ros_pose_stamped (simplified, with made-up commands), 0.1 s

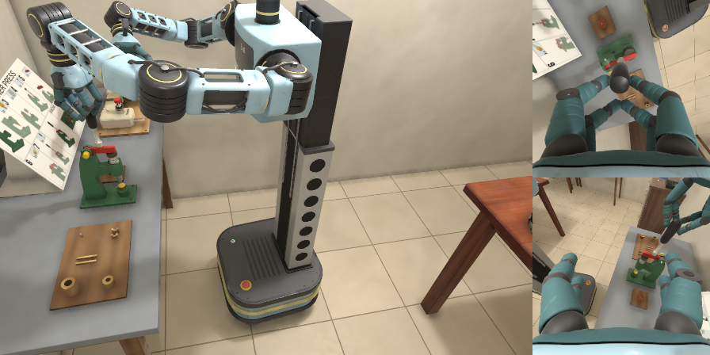R 421 -142 1102, -7 89 -46, 98 16 15, 112, tips 19 -66 131, 19 66 131, -19 66 131, -19 -66 131. L 543 44 1093, 0 0 -100, -86 50 0, 22, tips 18 17 131, 19 -21 132, -19 -6 127, -19 6 127. Base. Camera 352 908 1574, -25 -71 -66, -95 30 4
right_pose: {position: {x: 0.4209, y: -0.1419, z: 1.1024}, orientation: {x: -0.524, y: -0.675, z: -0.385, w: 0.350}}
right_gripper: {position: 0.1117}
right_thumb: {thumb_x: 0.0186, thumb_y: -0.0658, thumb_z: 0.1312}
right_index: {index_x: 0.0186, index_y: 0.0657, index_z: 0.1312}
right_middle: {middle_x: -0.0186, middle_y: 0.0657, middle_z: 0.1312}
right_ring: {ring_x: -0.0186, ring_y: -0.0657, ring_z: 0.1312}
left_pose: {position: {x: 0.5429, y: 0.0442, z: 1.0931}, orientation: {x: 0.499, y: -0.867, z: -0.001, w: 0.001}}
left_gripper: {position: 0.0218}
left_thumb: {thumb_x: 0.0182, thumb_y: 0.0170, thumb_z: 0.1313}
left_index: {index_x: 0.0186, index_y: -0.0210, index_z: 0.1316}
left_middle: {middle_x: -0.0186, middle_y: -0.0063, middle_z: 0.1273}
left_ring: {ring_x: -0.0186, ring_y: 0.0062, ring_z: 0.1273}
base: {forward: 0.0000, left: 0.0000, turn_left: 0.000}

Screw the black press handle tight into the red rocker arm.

right_pose: {position: {x: 0.4210, y: -0.1418, z: 1.1024}, orientation: {x: -0.524, y: -0.674, z: -0.385, w: 0.351}}
left_pose: {position: {x: 0.5421, y: 0.0449, z: 1.0936}, orientation: {x: 0.528, y: -0.849, z: -0.001, w: 0.001}}
left_gripper: {position: 0.0293}
left_thumb: {thumb_x: 0.0182, thumb_y: 0.0210, thumb_z: 0.1303}
left_index: {index_x: 0.0186, index_y: -0.0260, index_z: 0.1306}
left_middle: {middle_x: -0.0186, middle_y: -0.0113, middle_z: 0.1273}
left_ring: {ring_x: -0.0186, ring_y: 0.0112, ring_z: 0.1273}
base: {forward: 0.0000, left: -0.0001, turn_left: 0.000}
